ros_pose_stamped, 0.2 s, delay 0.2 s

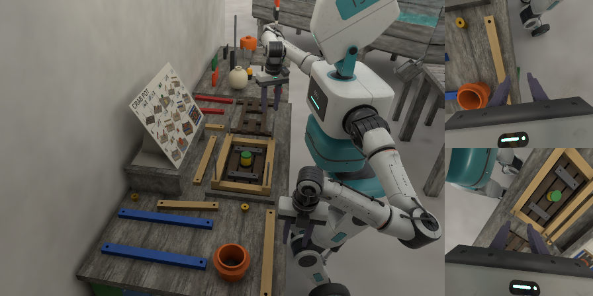R 280 -175 227, 0 0 -100, 97 25 0, 46. L 301 436 107, 0 -9 -100, -97 23 -3, 46. Base. Camera 548 1055 900, -4 -81 -58, -100 5 -1
right_pose: {position: {x: 0.2796, y: -0.1748, z: 0.2274}, orientation: {x: 0.614, y: 0.789, z: 0.001, w: 0.001}}
right_gripper: {position: 0.0461}
left_pose: {position: {x: 0.3012, y: 0.4364, z: 0.1074}, orientation: {x: 0.620, y: -0.783, z: 0.038, w: 0.027}}
left_gripper: {position: 0.0461}
base: {forward: 0.0000, left: 0.0000, turn_left: 0.000}

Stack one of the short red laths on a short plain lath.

right_pose: {position: {x: 0.2796, y: -0.1748, z: 0.2276}, orientation: {x: 0.614, y: 0.789, z: 0.000, w: 0.001}}
left_pose: {position: {x: 0.3362, y: 0.4216, z: 0.0944}, orientation: {x: 0.620, y: -0.783, z: 0.034, w: 0.022}}
